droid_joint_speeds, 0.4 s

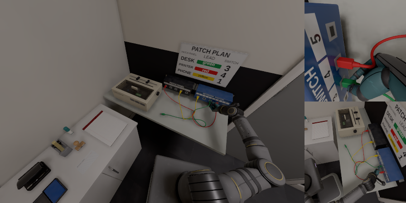R joints 74 98 88 79 108 -40 -31, 647 -173 76, 91 42 -3, -4 2 -100, 0, tips 9 33 103, 13 50 105, 6 38 52. Torso joints 523. Base. Camera 15 175 694, 65 14 -74, 21 -98 0

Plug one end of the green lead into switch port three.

[0.01, 0.00, -0.01, 0.03, -0.01, 0.01, 0.02, 1.00, -0.012, -0.100, 0.054, -0.020, 0.098, 0.058, 0.000, -0.002, 0.019, 0.000, 0.000, 0.000, 0.000]
